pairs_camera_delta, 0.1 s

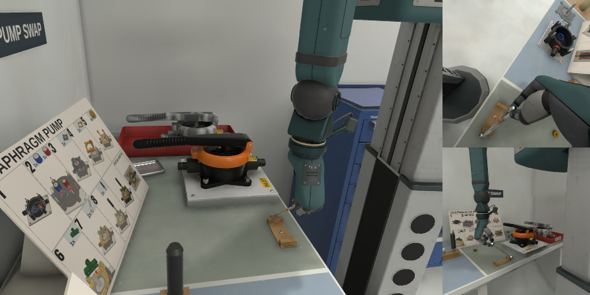R 160 118 650, -5 50 86, -1 87 -50, 0, tips 10 41 123, 17 52 125, 7 45 63. Base. Camera 478, 4 -92 -39

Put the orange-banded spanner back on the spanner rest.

position x=+2 y=+29 z=-4 rotation rx=+0.0 ry=+0.0 rz=+0.0 grip=+1 thumb thumb_x=+1 thumb_y=-2 thumb_z=-1 index index_x=+0 index_y=+2 index_z=-1 middle middle_x=+0 middle_y=+0 middle_z=+0 | base forward=+0 left=+0 turn_left=+0.0
